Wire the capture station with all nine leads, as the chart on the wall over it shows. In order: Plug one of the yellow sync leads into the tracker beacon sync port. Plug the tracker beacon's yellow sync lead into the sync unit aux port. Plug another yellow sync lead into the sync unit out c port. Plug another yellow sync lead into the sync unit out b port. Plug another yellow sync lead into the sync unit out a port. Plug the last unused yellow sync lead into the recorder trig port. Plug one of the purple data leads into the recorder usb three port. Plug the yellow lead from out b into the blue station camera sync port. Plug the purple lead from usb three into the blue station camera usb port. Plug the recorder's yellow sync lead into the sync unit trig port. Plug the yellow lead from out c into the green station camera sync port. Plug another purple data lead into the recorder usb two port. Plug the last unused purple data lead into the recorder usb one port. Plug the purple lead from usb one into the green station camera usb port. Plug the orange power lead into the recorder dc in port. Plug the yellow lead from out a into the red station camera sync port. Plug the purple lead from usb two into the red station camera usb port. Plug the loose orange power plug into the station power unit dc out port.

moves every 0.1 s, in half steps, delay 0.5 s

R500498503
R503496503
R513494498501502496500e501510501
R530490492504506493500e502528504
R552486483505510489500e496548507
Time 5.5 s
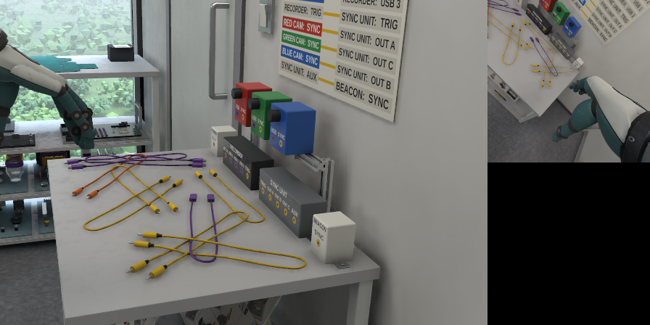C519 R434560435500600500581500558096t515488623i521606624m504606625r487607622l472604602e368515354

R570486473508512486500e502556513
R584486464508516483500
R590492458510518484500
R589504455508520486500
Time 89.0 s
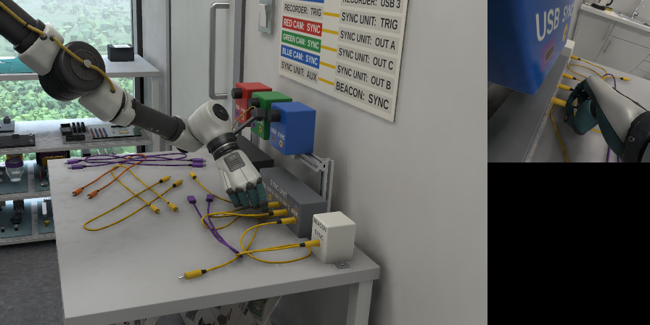C519 R514622530539592507528496404000t514540606i519554609m506545562r490543556l478542551e422548520

R494494503
R497494506
R500494508
hold
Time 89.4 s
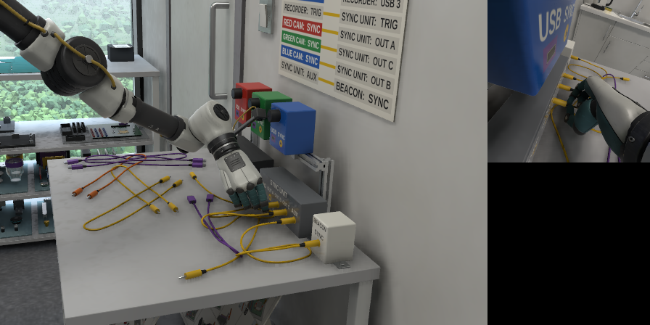C519 R514622530539592508528496404000t514540606i519554609m506545562r490543556l478542551e421550517

hold
hold
Rt506517488i505482486m500500502r500499502l500499501
Rt504504497i501495495m500499505r500499504l501499503
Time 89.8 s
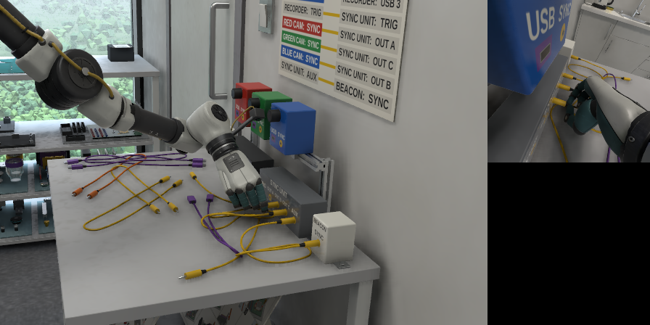C519 R514622530540591508528496404000t515540606i519554608m506545562r490543556l478542551e420552515

Rt503494501i499506499m500499509r500497507l501498507
Rt503492502i499508500m500499506r500498508l500499504
Rt502492502i499507500r500499505
Rt500496500m500500502l500500502
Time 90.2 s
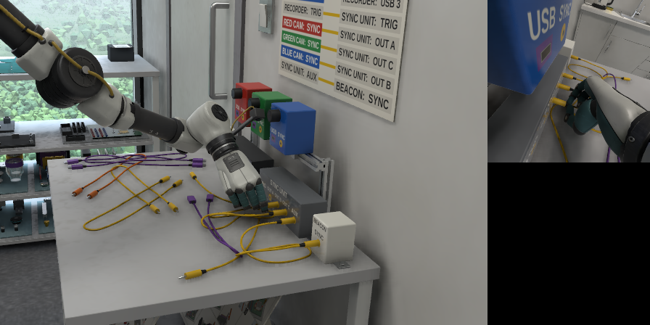C519 R514622530540591508528496404000t515540606i519554608m506545562r490543556l478542551e420552515

R496494499t500499499i500501500m500500502r500500501
R494492497t500501499i500499500m500500502r500500501
R486482495m500500502l500500501
R472470492m500500502
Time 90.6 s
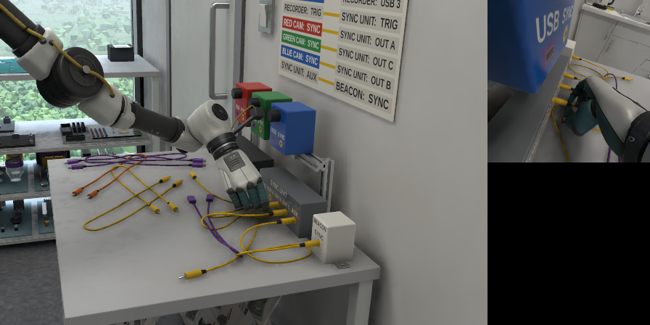C519 R514622531540591509529497404004t518533607i518561608m506543570r490540565l478540556e421552516

R454460487i500499500
R442454486l501500501
R423456493497490506500
R405466506492478514500
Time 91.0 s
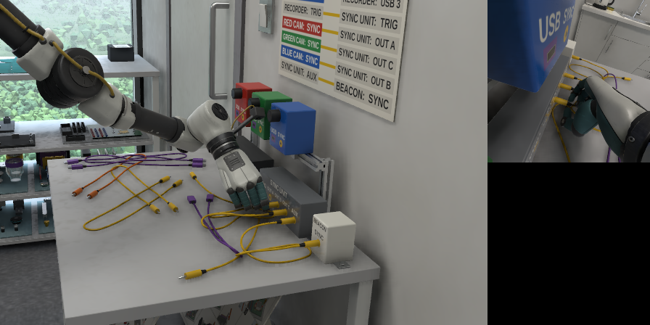C519 R514621531540591509529496404005t518533606i518562608m506543573r490540566l478539559e420553514

R404490514491468519500
R418518519492466517500
R440534514495470511500
R461534509496480507500
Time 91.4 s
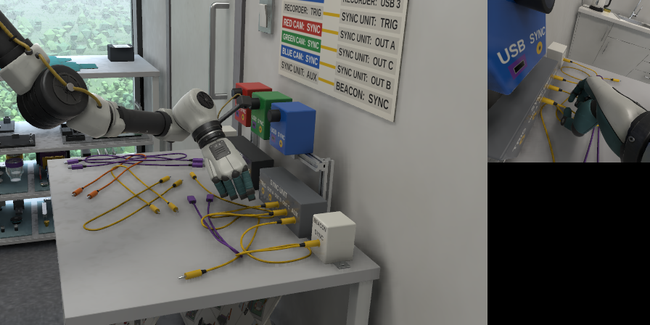C519 R503613529539592509530496405004t518533606i518561608m507543574r490540566l479539559e415559498

R480520503499488504500
R492508503
hold
hold
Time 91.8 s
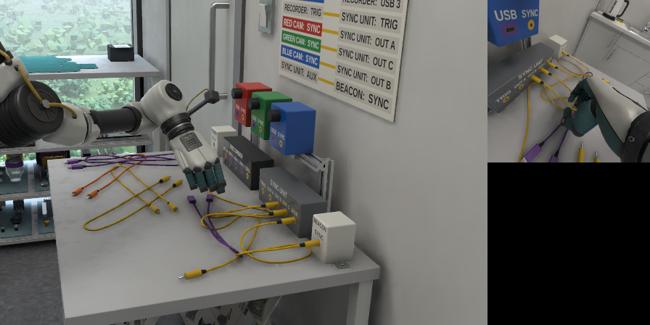C519 R486615532527596511550496414004t518533606i518561608m507543574r490540566l479539560e407564489

hold
hold
hold
R499498501
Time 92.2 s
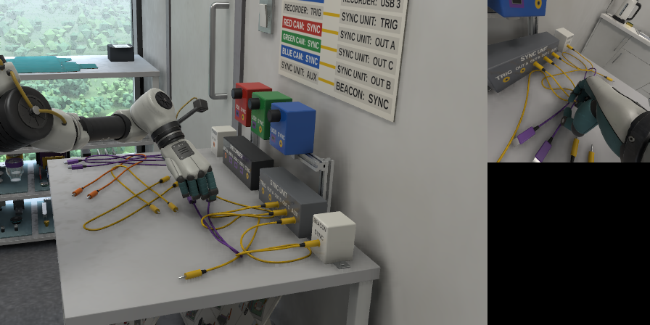C519 R484618532524596512555496417004t518533606i518561608m507543574r490540566l479539560e405565488

hold
hold
R499496501
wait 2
B501500502
B504503513
B510507531
B516510549
B520512560
B521514564
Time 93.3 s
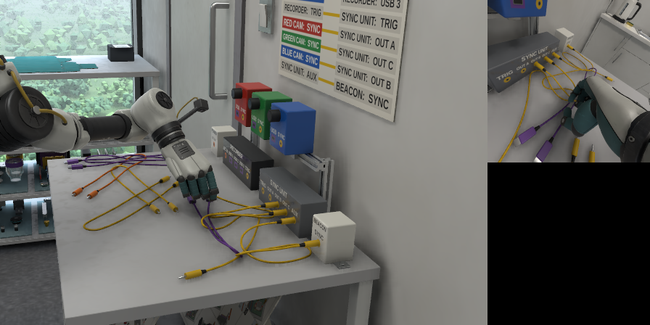C519 R484618533524596512555496417004t518533606i518561608m507543574r490540566l479539560e405565488

B520513559
B515510547
B509506529
hold
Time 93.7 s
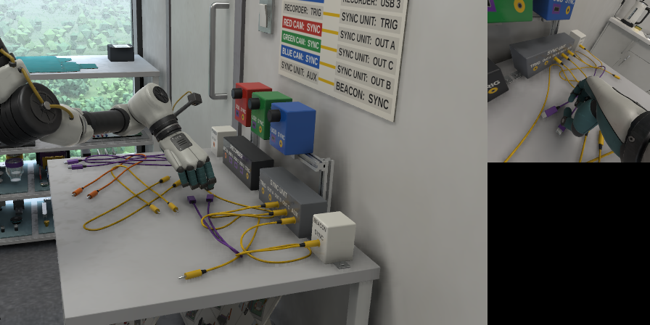C519 R479618558523596515565497424004t518533606i518561608m507543574r490540566l479539560e405565504

hold
hold
hold
hold
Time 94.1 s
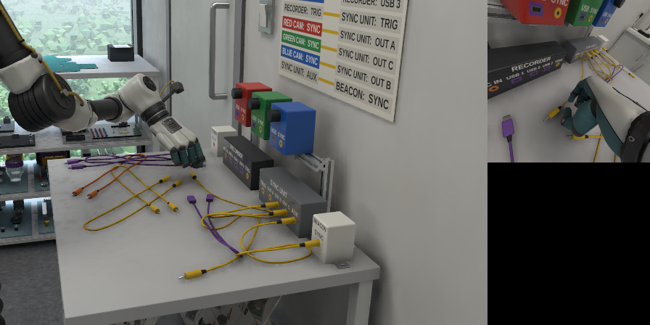C519 R470618586521596517574496433004t518533606i518561608m507543574r490540566l479539560e404565521

hold
hold
hold
hold
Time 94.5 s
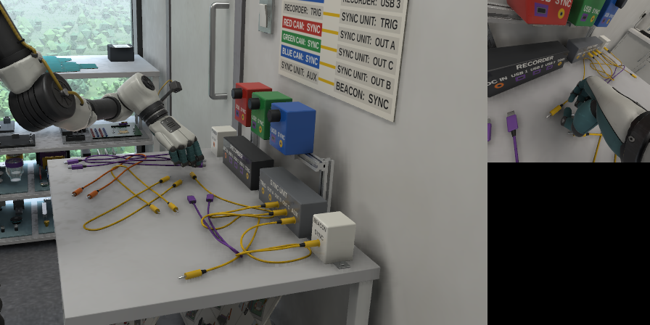C519 R470618585520596518574496433004t518533606i518561608m507543574r490540566l479539560e404565523

R486490495499496501500t500498500i500501500
R471484489497490503500
R450484483494482506500
R437490476492476509500
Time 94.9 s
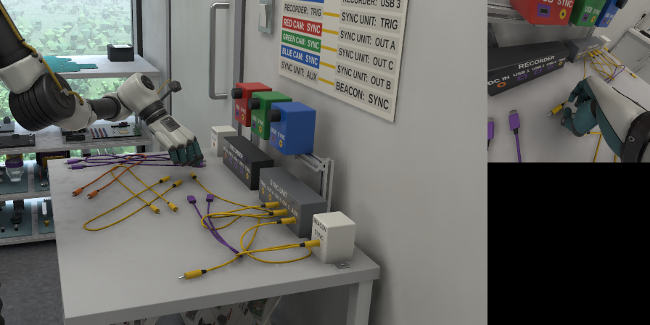C519 R469618586520596517574496433004t518533606i518561608m507543574r490540566l479539560e404565523

R433500475490474510500
R437508476492474512500
R449516481493480510500
R464516488494486506500
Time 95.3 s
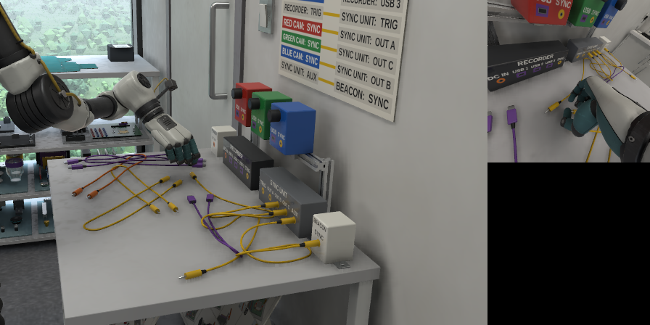C519 R465616584517597517579497438006t518531606i518562608m506543574r490540566l479539560e403566518

R483510495497494503500
hold
hold
R499496501
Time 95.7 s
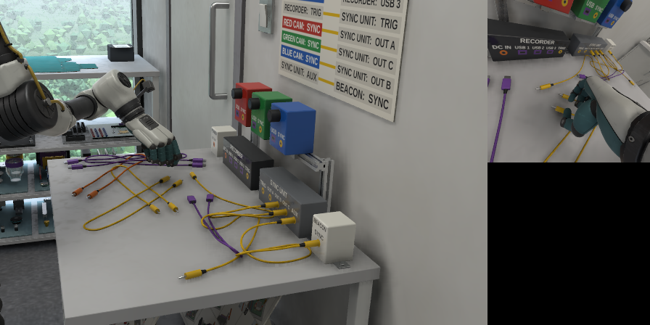C519 R453617580509599514587499451006t518531606i518562608m506543574r490540566l479539560e399567511

hold
R501502499
R506512494
R511520488497498500500
R512524487496498502500
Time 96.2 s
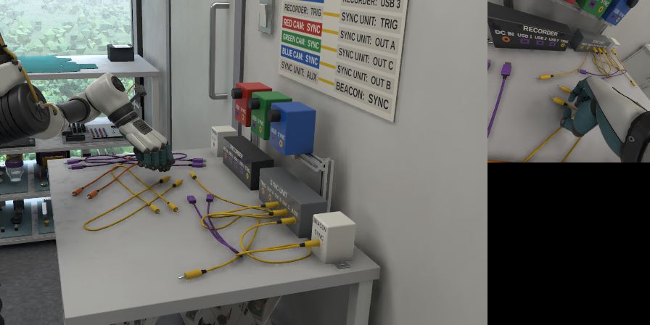C519 R450620578506599513589500455006t518531606i518562608m506543574r490540566l479539560e397568508

R510522490
R504520493
R500518497
R497514500
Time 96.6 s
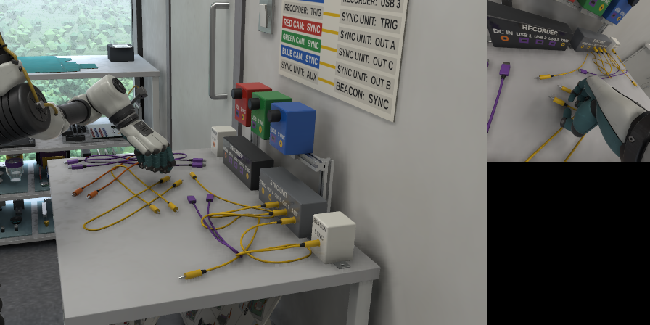C519 R451622577506599512589500455006t518531606i518562608m506543574r490540566l479539560e397567507

R497508503
R499506501
hold
hold
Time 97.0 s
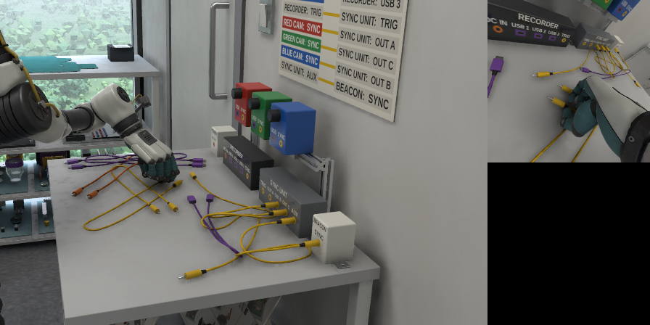C519 R453626576505599511590500456006t518531606i518562608m506543574r490540566l479539560e398567507

hold
Rt500505501i501496501
hold
Ri500495500
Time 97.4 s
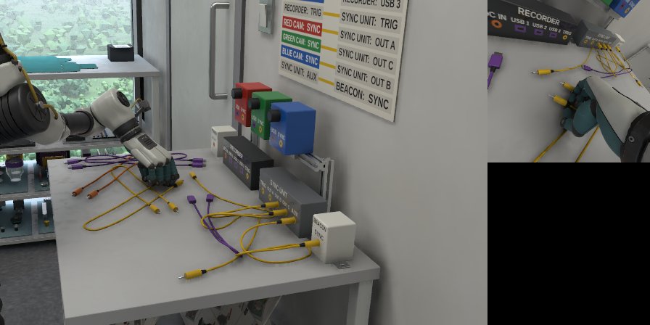C519 R453628576506599511590500456006t518531606i518562607m506543574r490540566l479539560e397568508

Rt500502500i500495500
Ri500495500
Rt500496500i501495500
Rt500500499i500498499
Rt500506497i501494497m500500498r500500497l500500498
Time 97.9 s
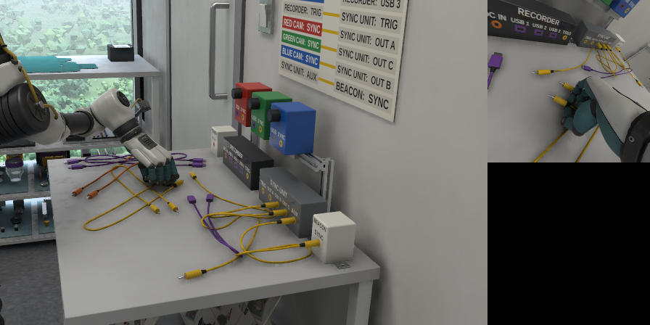C519 R453628576506599511590500456001t518535606i519558608m506543574r490540566l479539560e397568508

Rt501511495i502492495m500500497
Rt501511495i502491495m500500497r500500497l500500497
Rm500500497r500500497
Rm500500497r500500497l501500498
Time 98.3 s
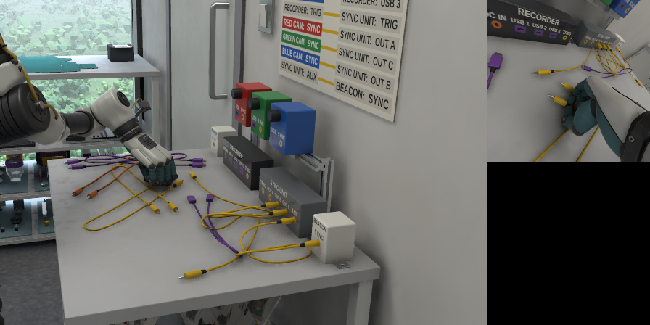C519 R453628576506599511590500456000t518535606i519554608m507543574r490540566l479539560e397568508

R499496501m500500497r500500497l501501498
R497492500i502491495m500500497r500500497l501501498
R497486500t502508497i502492496m500500497l500500498
R499482501t501505498i501495498m500500497r500501497l500500498
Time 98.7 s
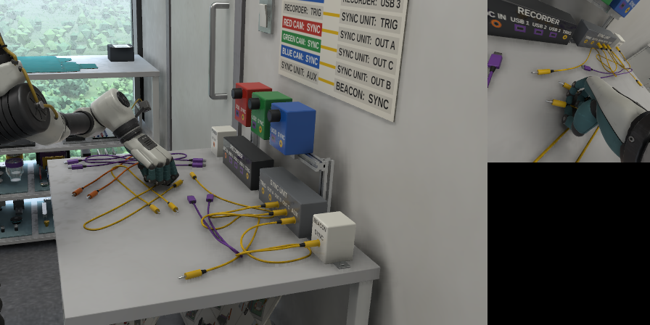C519 R453628576505599511590500456000t517537605i521552607m507543571r490540563l479540557e397568508

R499478501t501504499m500500497l500500498
R499478501m500501498
R497480500t501505498m500501498r499501499l500501499
R499488501m500501499
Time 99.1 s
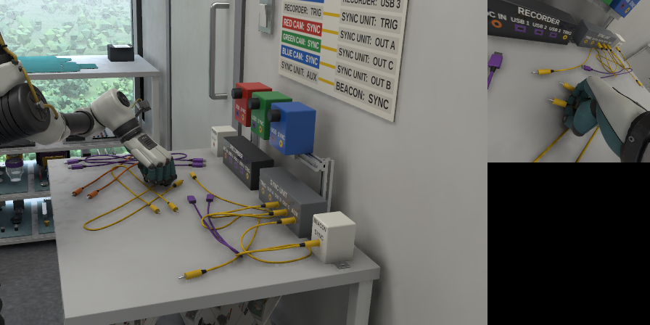C519 R453628576505599511590500456000t517537605i519553607m507543567r490540559l479540554e397568507

hold
Rr500502499l500501499
hold
R500496500t501506497
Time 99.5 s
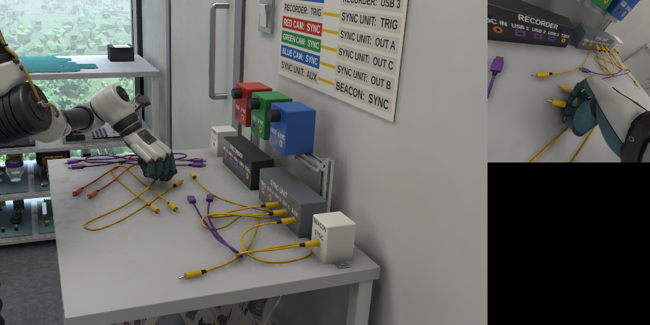C519 R453624576505599511590500456000t517537606i519553608m507544564r491541557l479540552e398567506

R507484496501504499500i501494496
R514468491501508496500i501493496
R522446482503510494500
R529430475503514491500t502507497
R537414464503518489500
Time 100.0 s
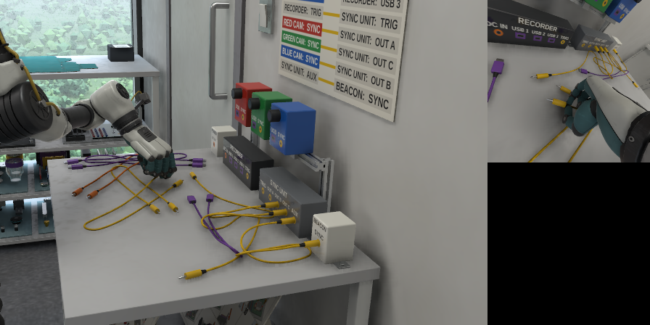C519 R453623576505599511590500456000t517537606i519553608m507545563r490543556l478542551e398567506

R546406455501524484500
R554410446501530482500
R561424439501534479500t502509496i502492495
R572450433499542477500t502508497i502493496
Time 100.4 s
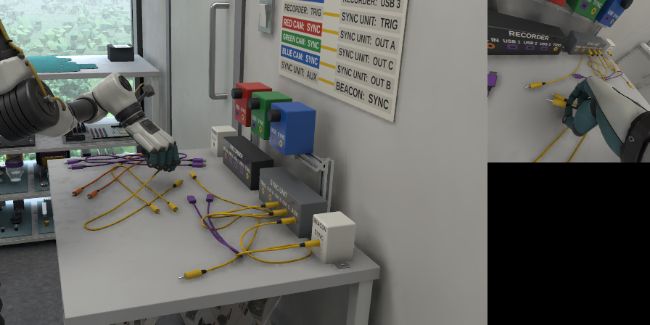C519 R457614572510599512586498450000t517537606i519553608m507545563r490543556l478542551e405563503

R579478429499548477500t502507497
R582512429501550479500t501506497
R579538432504546482500
R572562436505540486500t502508496i499492495
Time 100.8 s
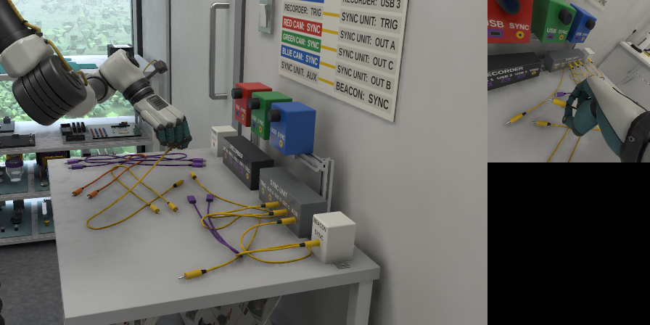C519 R467599563522597511576490436000t517537606i519553608m507545563r490543556l478542551e417554497

R565576440507532487500t502509495i499491494
R555588445507524490500t502511494i499490493
R546592452505516491500t502512493i500488492
R539578468503510494500t502513492i501487491
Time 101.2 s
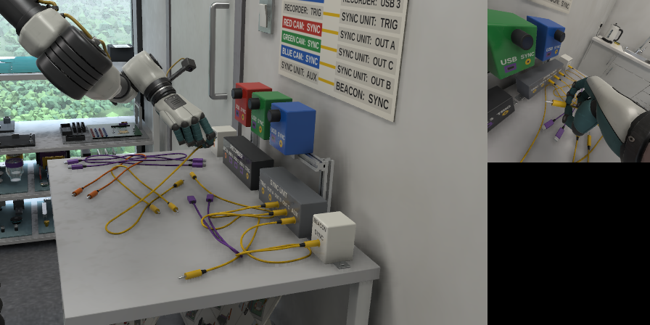C519 R483597549538593502551481416000t517538606i522553608m507545563r490543556l478542551e429541494

R535562486503504497500t503514492
R533536503i503487491
R526520511
R517506511
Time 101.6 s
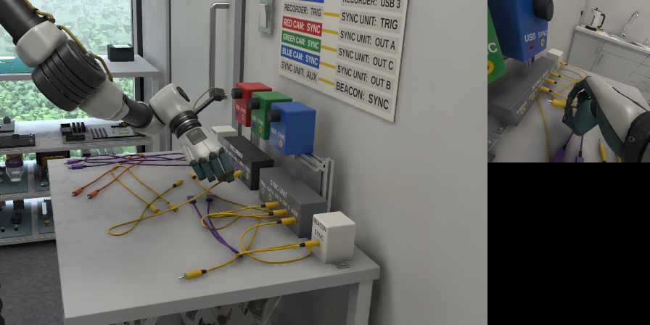C519 R496613537545589497530482406000t517538606i520553608m507545563r490543556l478542551e425547498

Rt502510495i502490494
Rt502506497i502493496m500501499
Ri501493496
hold
